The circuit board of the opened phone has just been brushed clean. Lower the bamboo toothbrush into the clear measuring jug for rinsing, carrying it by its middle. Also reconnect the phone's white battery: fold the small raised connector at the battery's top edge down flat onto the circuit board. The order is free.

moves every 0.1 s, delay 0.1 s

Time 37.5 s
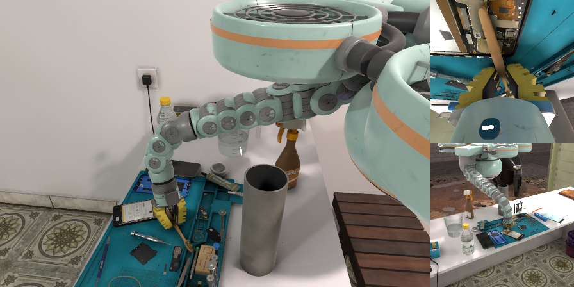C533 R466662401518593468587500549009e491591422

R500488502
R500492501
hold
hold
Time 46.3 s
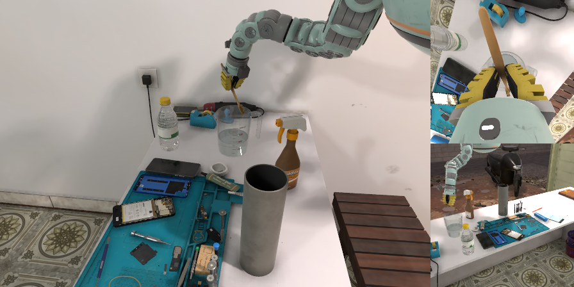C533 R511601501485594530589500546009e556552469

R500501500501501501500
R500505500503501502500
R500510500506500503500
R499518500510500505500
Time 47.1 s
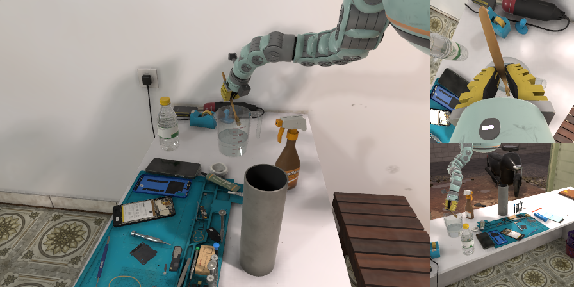C533 R510613501475583549589500545009e561560463

R501532498505500503500
R501530497
R501528497
R501521497
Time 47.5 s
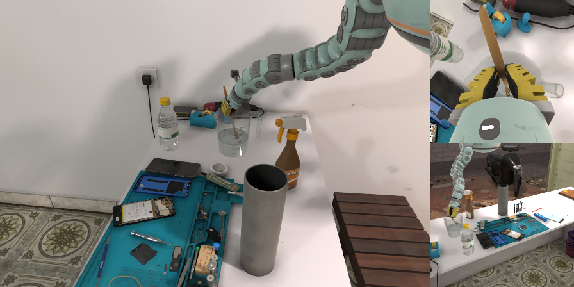C533 R511626500472579555589500545009e561569457

R501515497
R501511499
R500509499
R500505499
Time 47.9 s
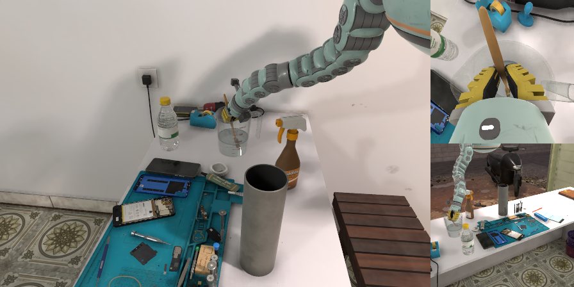C533 R511633499472579555589500545009e559572455

hold
hold
hold
hold
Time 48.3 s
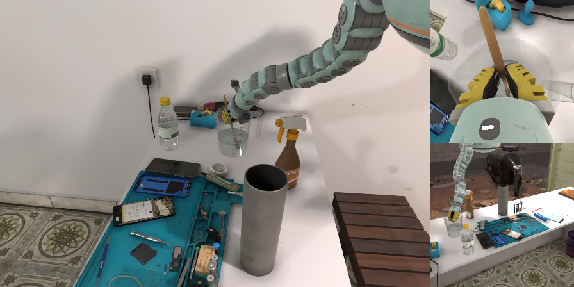C533 R511634499472579555589500545009e558573454

hold
R501500501
hold
hold
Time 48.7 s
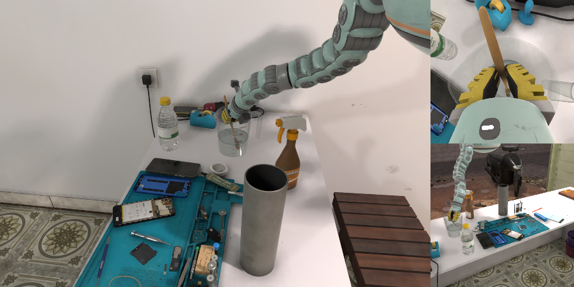C533 R512634499473579555589500545009e558573454

hold
R500500500500499500512
hold
hold
hold
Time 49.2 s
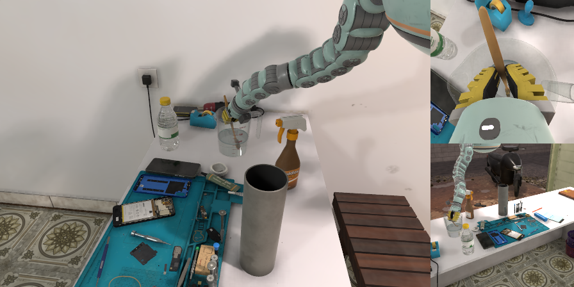C533 R512634499472579554589500546009e559573455

hold
hold
hold
R501494499
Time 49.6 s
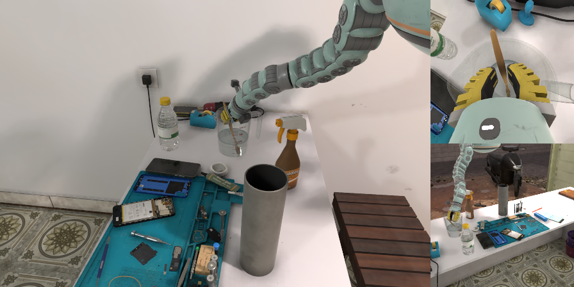C533 R512634499472579554589500546020e559573455

R502486498
R503476497499501500500
R502469495497501499500
R502464495492500496500
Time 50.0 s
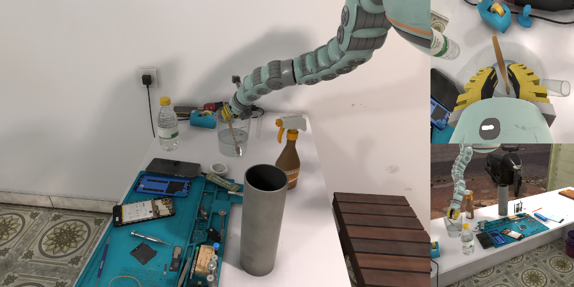C533 R512628498472579554589500545020e562570456

R503464495488499493500
R502470497488499493500
R502480498491499494500
R500490499
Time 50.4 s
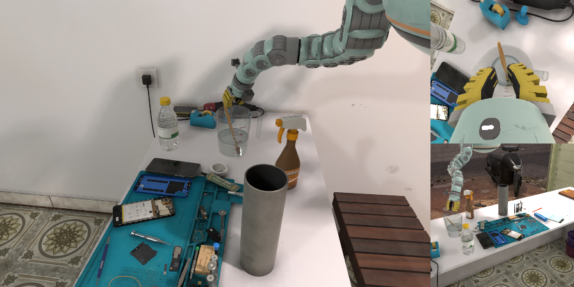C533 R514614496478588543589500546020e564560462

R500496500
hold
hold
hold
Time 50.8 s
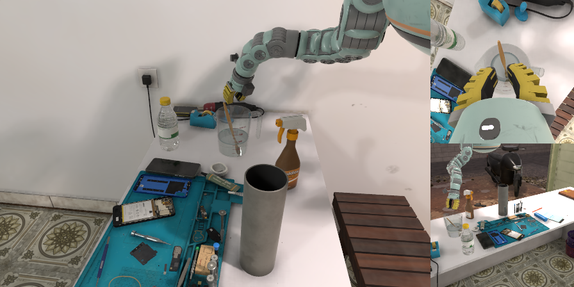C533 R514611495480590539589500546020e563558463

hold
hold
hold
hold
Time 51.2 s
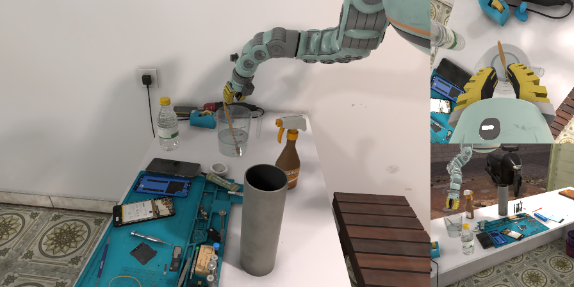C533 R513611495480590539589500546020e563558463

hold
hold
hold
hold
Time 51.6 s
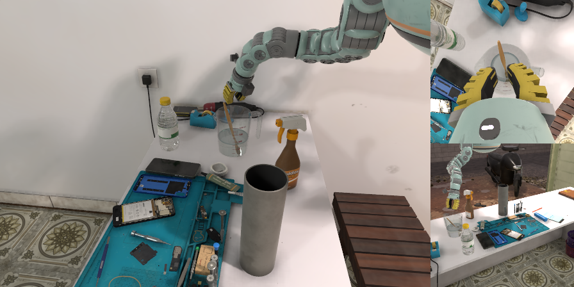C533 R513611495480590539589500546020e563558463

done
